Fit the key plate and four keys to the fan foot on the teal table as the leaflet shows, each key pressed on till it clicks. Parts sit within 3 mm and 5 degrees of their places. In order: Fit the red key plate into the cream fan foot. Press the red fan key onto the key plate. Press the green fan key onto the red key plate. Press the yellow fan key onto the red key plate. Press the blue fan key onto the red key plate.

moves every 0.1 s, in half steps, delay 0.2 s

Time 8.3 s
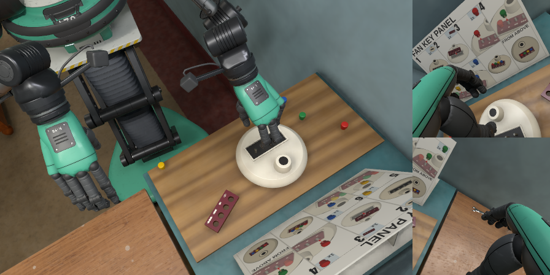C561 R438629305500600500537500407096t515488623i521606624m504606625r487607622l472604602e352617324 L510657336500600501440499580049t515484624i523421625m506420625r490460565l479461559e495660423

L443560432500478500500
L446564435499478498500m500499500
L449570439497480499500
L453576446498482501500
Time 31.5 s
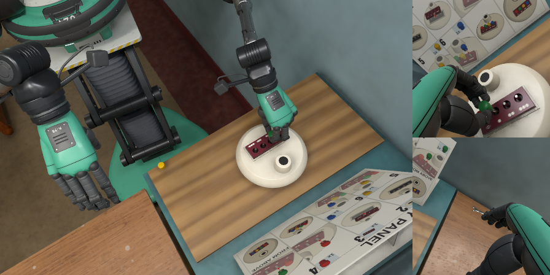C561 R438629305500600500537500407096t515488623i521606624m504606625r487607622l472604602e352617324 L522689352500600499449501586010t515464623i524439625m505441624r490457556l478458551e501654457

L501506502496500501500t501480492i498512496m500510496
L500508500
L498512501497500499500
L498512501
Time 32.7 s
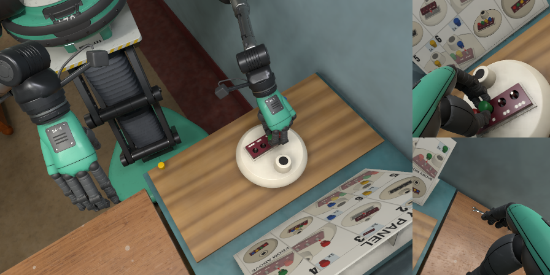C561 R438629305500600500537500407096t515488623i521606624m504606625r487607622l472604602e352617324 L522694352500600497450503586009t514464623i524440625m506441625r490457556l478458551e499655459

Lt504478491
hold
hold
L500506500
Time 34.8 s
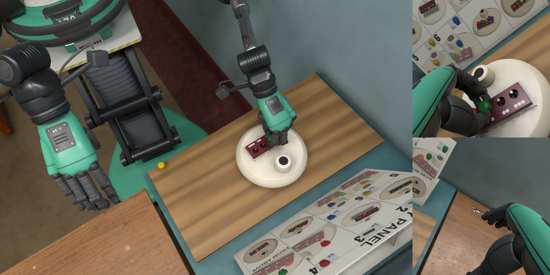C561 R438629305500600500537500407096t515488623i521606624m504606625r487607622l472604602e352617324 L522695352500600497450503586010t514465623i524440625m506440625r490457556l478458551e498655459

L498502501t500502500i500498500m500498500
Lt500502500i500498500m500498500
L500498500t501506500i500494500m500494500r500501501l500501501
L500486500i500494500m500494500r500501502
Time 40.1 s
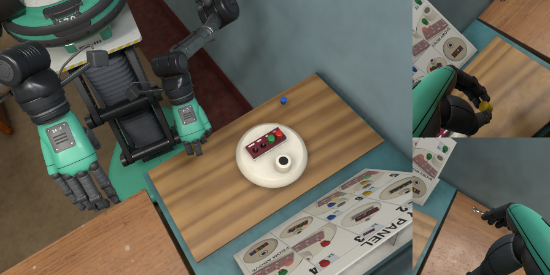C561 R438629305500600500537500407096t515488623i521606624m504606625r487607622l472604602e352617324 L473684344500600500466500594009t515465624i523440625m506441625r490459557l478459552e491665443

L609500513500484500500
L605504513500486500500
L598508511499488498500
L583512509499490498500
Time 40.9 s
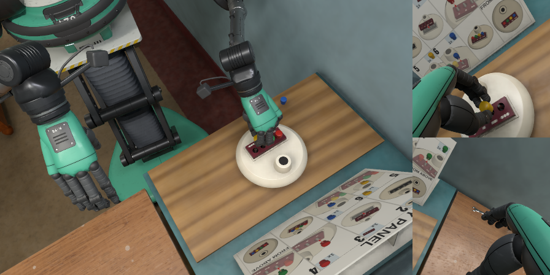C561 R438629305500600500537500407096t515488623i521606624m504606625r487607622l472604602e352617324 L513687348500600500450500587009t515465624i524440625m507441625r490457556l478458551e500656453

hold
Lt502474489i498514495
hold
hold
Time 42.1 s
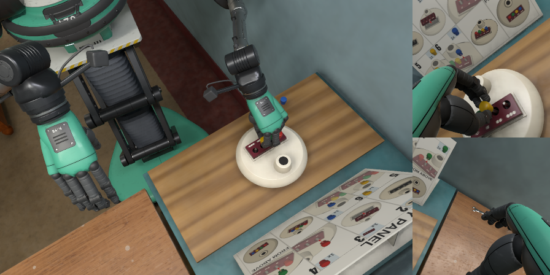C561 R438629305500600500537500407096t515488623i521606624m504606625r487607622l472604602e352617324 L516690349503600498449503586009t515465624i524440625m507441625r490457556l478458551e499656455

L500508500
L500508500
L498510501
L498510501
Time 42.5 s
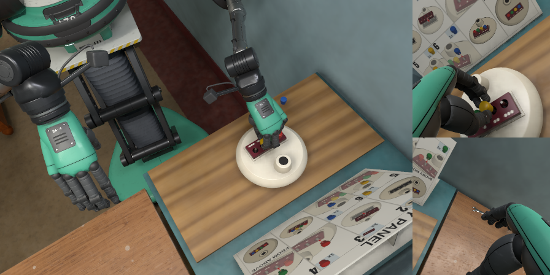C561 R438629305500600500537500407096t515488623i521606624m504606625r487607622l472604602e352617324 L516693349503600498449504586009t515465624i524440625m507441625r490457556l478458551e498657455

L500510500
L500508500
hold
hold
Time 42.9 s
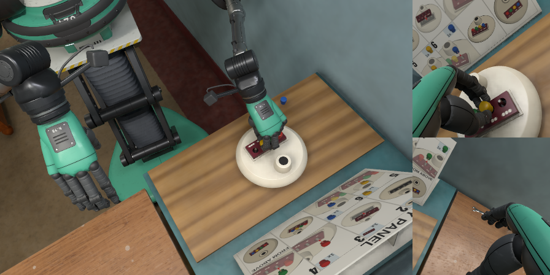C561 R438629305500600500537500407096t515488623i521606624m504606625r487607622l472604602e352617324 L516695349503600498449504586009t515465624i524440625m507441625r490457556l478458551e498657455

L500506500
L500512500
L498514501
L498518501
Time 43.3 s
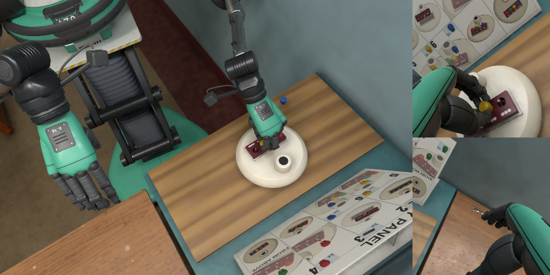C561 R438629305500600500537500407096t515488623i521606624m504606625r487607622l472604602e352617324 L516695349503600497449504586009t515465624i523440625m507441625r490457556l478458551e497658455

L500518500
hold
L500512500
L500506500
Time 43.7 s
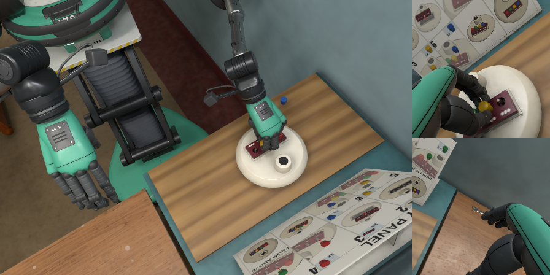C561 R438629305500600499537500407096t515488623i521606624m504606625r487607622l472604602e352617324 L516695349504600497449505586009t515465624i523441625m507441625r490457556l478458551e497658456

L500500500
L498496501
hold
hold
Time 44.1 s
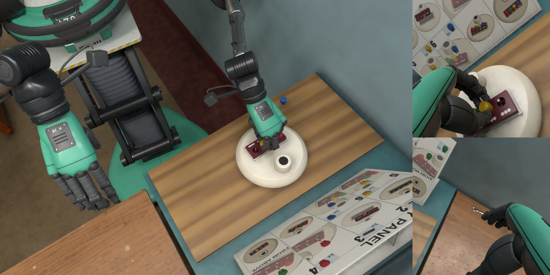C561 R438629305500600500537500407096t515488623i521606624m504606625r487607622l472604602e352617324 L516695349503600497449504586009t515465624i523440625m507441625r490457556l478458551e497658456

hold
Lt501487496i499507498m499507497
L500500500t500501500i500501500m500501500
Li500499500m500499500
Lt500501500i500498500m501498500
Lt500501500i500498500m500498500
L500498500t500502500i500497500m500497500
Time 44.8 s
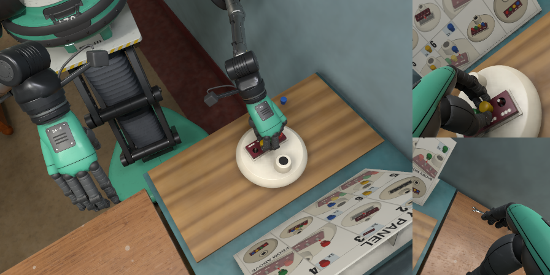C561 R438629305500600500537500407096t515488623i521606624m504606625r487607622l472604602e352617324 L516695349503600497449504586012t515467624i524440626m506440626r490457556l478458551e497658456

L500488500t500508500i500493500m500493500r500501504l500501501
L501476502t500507500m500493500l501502505
L504462511500498500500t500505500i500497500m500496500r500502507l500501504
L510454524500496500500l500501503
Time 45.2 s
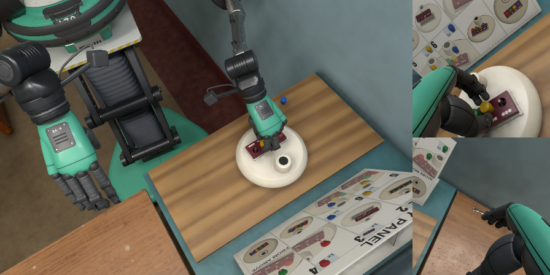C561 R438629305500600500537500407096t515488623i521606624m504606625r487607622l472604602e352617324 L516694349503600498449504586023t515471624i524434626m507434626r490458558l478459552e498657456

L523462552501494502500r500499503l500500502
L534472575501492502500r500500502
L541486590503490501500r500500502l501500502
L542494592503488503500r500501503
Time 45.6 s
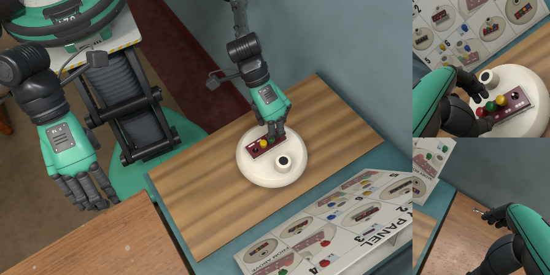C561 R438629304500600500537500407096t515488623i521606624m504606625r487607622l472604602e352617324 L519686356503600498446503584028t515474624i524432625m507432626r490459563l478460556e499654460

L542504594503486503500r500500501l500500502
L542512592503488501500r500501501
L539528582503488501500
L533540571503490501500
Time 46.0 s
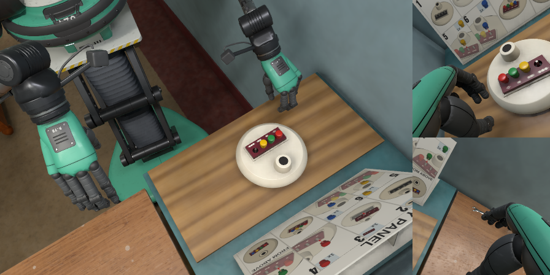C561 R438629305500600500537500407096t515488623i521606624m504606625r487607622l472604602e352617324 L528685375501600499439502579028t515475624i524432625m507432626r490459566l479460558e493651475

L522548550503492501500l501501501
L512548530
L506540513
L501526504500498500500
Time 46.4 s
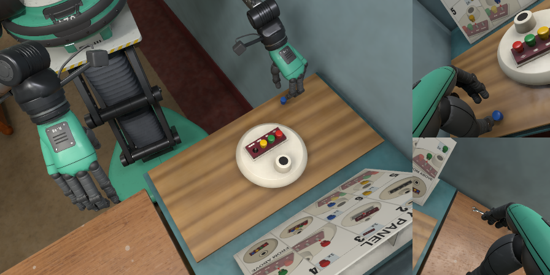C561 R438629305500600500537500407096t515488623i521606624m504606625r487607622l472604602e352617324 L534693388500600500435500576028t515475624i524432625m507432626r490460566l479461559e484651484

L500512500
hold
hold
hold
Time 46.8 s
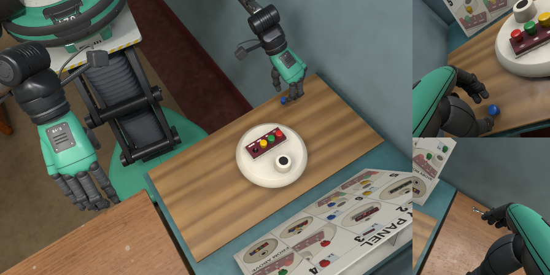C561 R438629305500600500537500407096t515488623i521606624m504606625r487607622l472604602e352617324 L534698389500600500434500575028t515475624i524432625m507432626r490460566l479461560e482652484

L499508498
L497518499
L497526499
L498530501
L500524500
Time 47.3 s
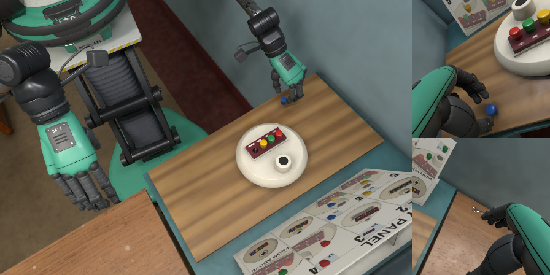C561 R438629305500600500537500407096t515488623i521606624m504606625r487607622l472604602e352617324 L534700389500600500434500575028t515475624i524432625m507432626r490460566l479461560e482652484

L500514500t500497500i500503500m500504500
L500508500t500491500i500509500m500509500
Lt500495500i500505500m500504500
L500502500t501491498i499504499m500504498r500499499l500500499
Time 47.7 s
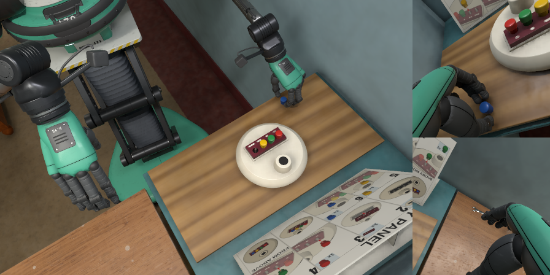C561 R438629305500600500537500407096t515488623i521606624m504606625r487607622l472604602e352617324 L534705389500600500434500575025t515473624i524434626m507434626r490460566l479461560e481653483

Lt500499500i500503500m500503500r500499500l500499500
Lt500499500i500505500m500505500
Lt500495499i500503499m500502499
L500498500t502483494i498506497m499506496r500500497l500500498
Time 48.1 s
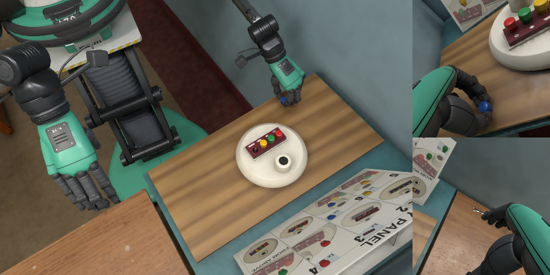C561 R438629305500600500537500407096t515488623i521606624m504606625r487607622l472604602e352617324 L534705389500600500434500575014t515467624i524439626m507439625r490459566l479461559e481654483

L500488500t503473488i498510495m499509494
L500474500t503474489m499511495l501500497
L497454497502502499500i498514495m499512495r500500497l501499497
L492436488502504499500
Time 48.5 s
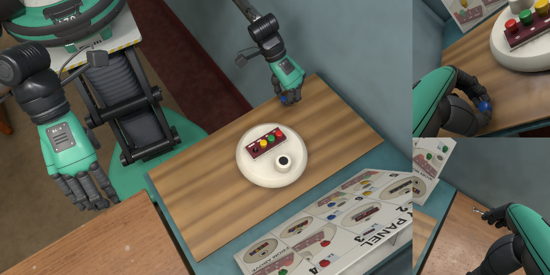C561 R438629305500600500537500407096t515488623i521606624m504606625r487607622l472604602e352617324 L534704388500600500434500575010t515464623i524440625m506440624r490459564l479461558e481653483

L483426466500508500500r500500497l500500498
L472428444500510500500r500500497l500500498
L459446425500510500500e558492456
L453466412501512502500m501512494r500499497l500499498
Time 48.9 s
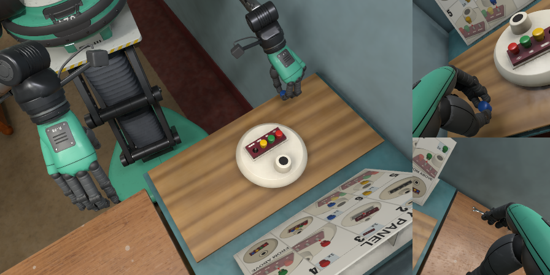C561 R438629305500600500537500407096t515488623i521606624m504606625r487607622l472604602e352617324 L532691384500600500437500578009t515464623i524441625m505440625r490459561l479460555e484652482

L451484404501512502500
L451492404500512500500
L449500407498512501500i497512495r499499498l500499498
L451506413498510501500
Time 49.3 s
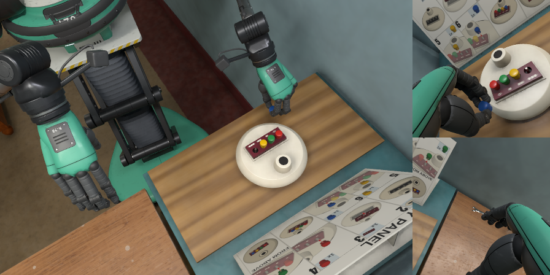C561 R438629305500600499537500407096t515488623i521606624m504606625r487607622l472604602e352617324 L522685366500600501443499582008t516464623i524442625m506440625r490459558l479459553e497650471

L458512427498508501500
L467516441
L480518462498504501500
L490516480
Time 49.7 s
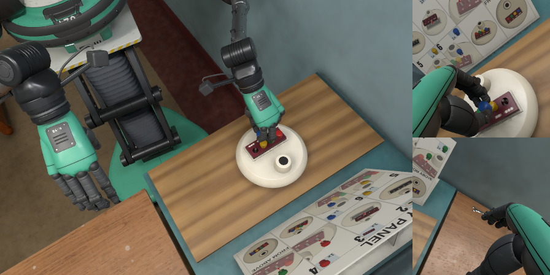C561 R438629305500600499537500407096t515488623i521606624m504606625r487607622l472604602e352617324 L513686349500600501449499586009t516464623i524441625m506440625r490458556l478458551e502653455

L496510493
hold
hold
hold
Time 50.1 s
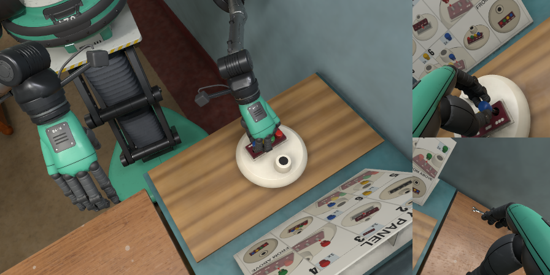C561 R438629305500600500537500407096t515488623i521606624m504606625r487607622l472604602e352617324 L511689345500600501450499586009t516464623i524441625m506440625r490458556l478458551e501656450

hold
L499502503496500499500
L499506504491500499500
L499510504491500499500t501477490r500499500
L501510502493500498500
L500510500
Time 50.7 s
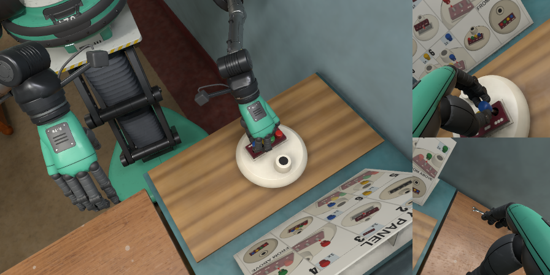C561 R438629305500600500537500407096t515488623i521606624m504606625r487607622l472604602e352617324 L511690346500600497450502586009t516464623i524441625m506440625r490458556l478458551e500656452

L500510500
L500510500
L498510501
L498510501
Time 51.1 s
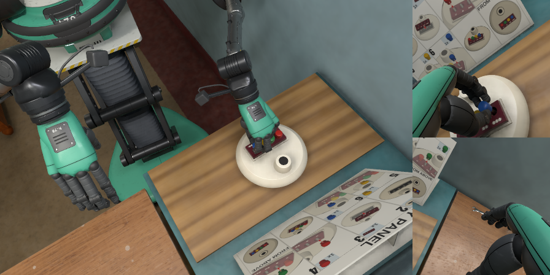C561 R438629305500600500537500407096t515488623i521606624m504606625r487607622l472604602e352617324 L511692346501600494450506586009t515464623i524441625m506440625r490457556l478458551e499657454

L498510501
L500510500
L500510500
hold
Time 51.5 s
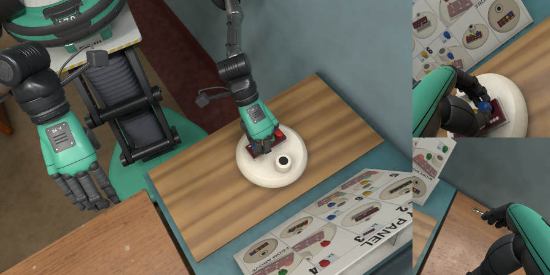C561 R438629305500600500537500407096t515488623i521606624m504606625r487607622l472604602e352617324 L511694346501600494450505586009t515464623i524441625m506440625r490457556l478458551e498657454

hold
L500506500
L500512500
L501514502
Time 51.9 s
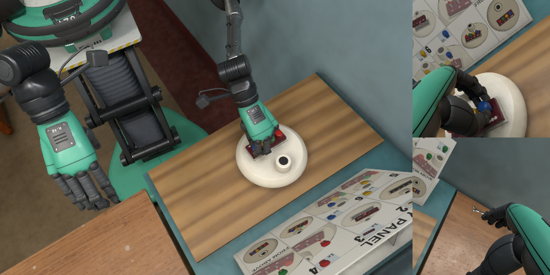C561 R438629305500600500537500407096t515488623i521606624m504606625r487607622l472604602e352617324 L511695346501600494450506586009t515464623i524441625m506440625r490457556l478458551e498658454

L501518502
hold
hold
L501512502
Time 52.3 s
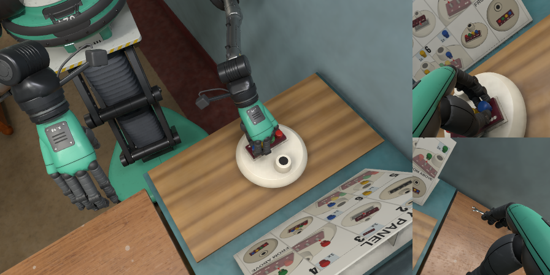C561 R438629305500600499537500407096t515488623i521606624m504606625r487607622l472604602e352617324 L511696346501600493450506586009t515464623i524441625m506440624r490457556l478458551e497658455

L501506502
L500500500
L500496500
hold
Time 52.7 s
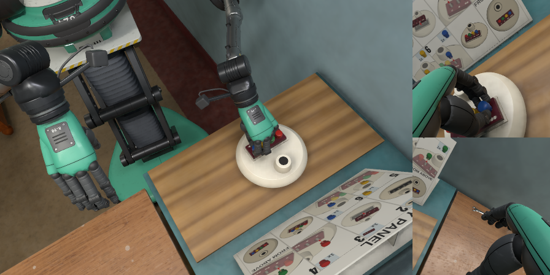C561 R438629305500600500537500407096t515488623i521606624m504606625r487607622l472604602e352617324 L511696346501600494450506586009t515464623i524441625m506440624r490457556l478458551e498658455

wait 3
Lt501488496i499506498m500507497
Lt500499500i500501500m500501500
L500500500t500501500i500499500m500499500
Lt500501500i500498500m500498500
Lt500502500i499498500m500498500
L500498500t500502500i500497500m500497500
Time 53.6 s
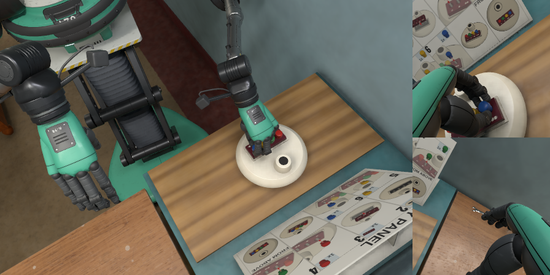C561 R438629305500600500537500407096t515488623i521606624m504606625r487607622l472604602e352617324 L511695346501600494450506586012t515466624i524440625m506439625r490457556l478458551e498658454

L501488502t500507500i500494500m500494500r500500503l500501503
L501474502i500495500m500494500r500501504
L501454504m500497500r500502507l501502506
L503434510l500501503
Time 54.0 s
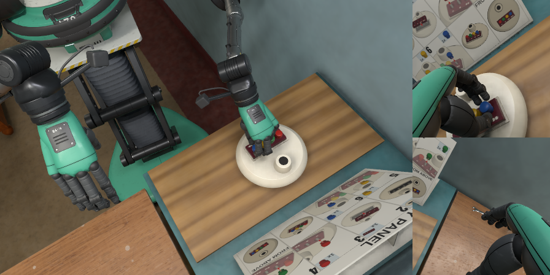C561 R438629305500600500537500407096t515488623i521606624m504606625r487607622l472604602e352617324 L511694346501600494450506586022t515471624i524435625m506434625r490457557l478459552e498657454

L508422525504500501500t500501501r500499503l500500503
L515422541507500502500r500500502l500500502
L517434547509500501500r500500502
L514450544507500502500r500501503
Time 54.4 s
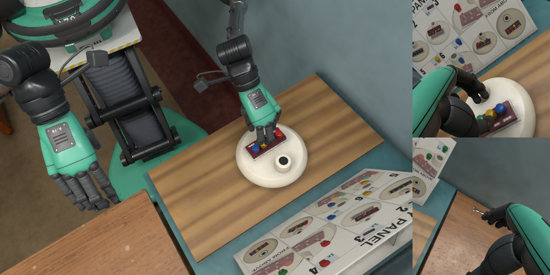C561 R438629305500600500537500407096t515488623i521606624m504606625r487607622l472604602e352617324 L512680349501600496450504586027t515474624i524433625m506432625r490458563l478460557e501654455

L510468532r500501501l501500501
L507482523504500501500r500501501
L504492511
Ll500501501
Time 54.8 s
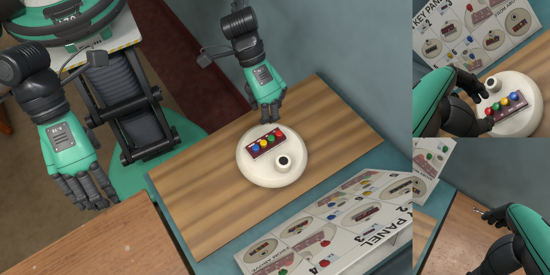C561 R438629305500600500537500407096t515488623i521606624m504606625r487607622l472604602e352617324 L514671357500600499450501586027t515474625i524433625m506432625r490460566l479460558e504649460

L500500500500500500500
hold
hold
hold
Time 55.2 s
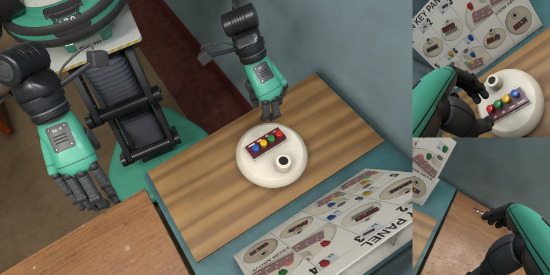C561 R438629305500600500537500407096t515488623i521606624m504606625r487607622l472604602e352617324 L515670358500600500450500586027t515474625i524433625m506432625r490460566l479461559e504648460

hold
hold
hold
hold
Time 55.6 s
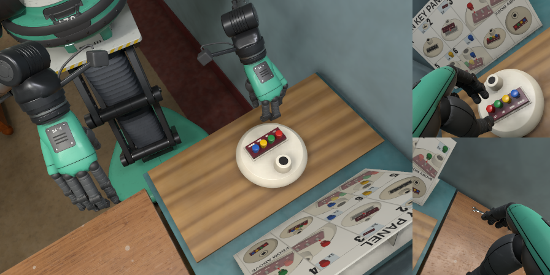C561 R438629305500600500537500407096t515488623i521606624m504606625r487607622l472604602e352617324 L515670358500600500450500586027t515474625i524433625m506432625r490460566l478461560e504648460

done
